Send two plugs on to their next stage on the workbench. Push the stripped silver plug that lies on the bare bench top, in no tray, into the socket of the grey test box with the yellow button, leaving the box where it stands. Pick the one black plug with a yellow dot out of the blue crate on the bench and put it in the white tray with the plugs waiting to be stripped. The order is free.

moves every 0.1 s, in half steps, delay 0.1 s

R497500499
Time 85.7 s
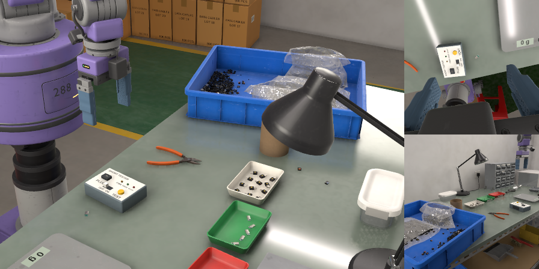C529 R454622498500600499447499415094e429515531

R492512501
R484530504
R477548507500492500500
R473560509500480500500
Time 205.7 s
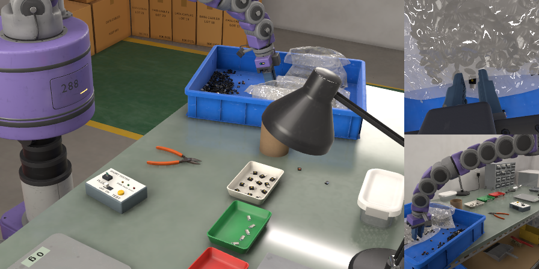C529 R564689680529596498469507405021e497597659

hold
hold
hold
hold
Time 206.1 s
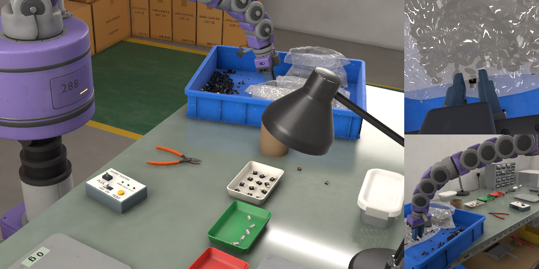C529 R564689680529596498469507405021e497597659

hold
R500500500
R502502500
R502504502
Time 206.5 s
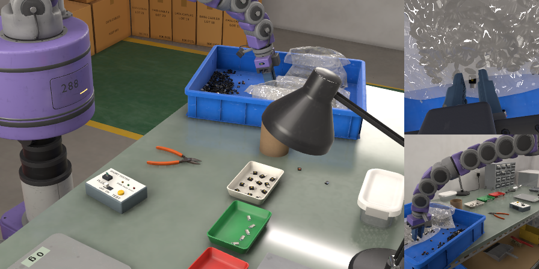C529 R564689680529596498469507405021e497597659

R502504502
R502504502
R502504500
R502504500
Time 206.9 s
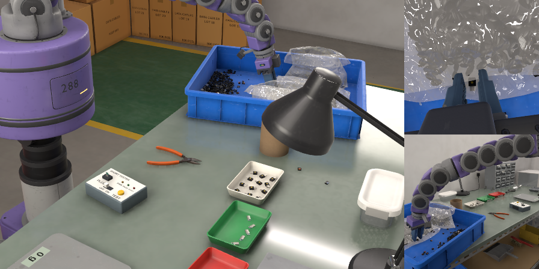C529 R564691680529596498469507405021e497599659

R502504502
R502504500
R496498499
R498496500
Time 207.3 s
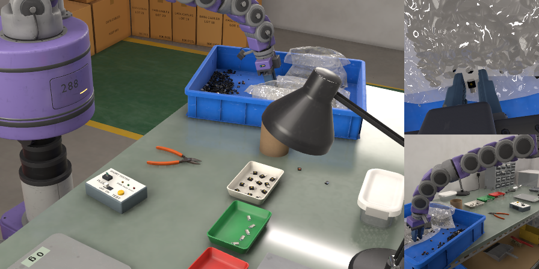C529 R564691680529596498469507405020e497600659

R503498503
hold
hold
hold
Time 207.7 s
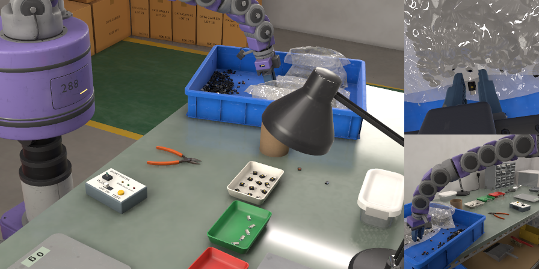C529 R564691680529596498469507405021e497600659

R502498502
R502498502500500500490
R500498502500500500490
R500498502500500498491
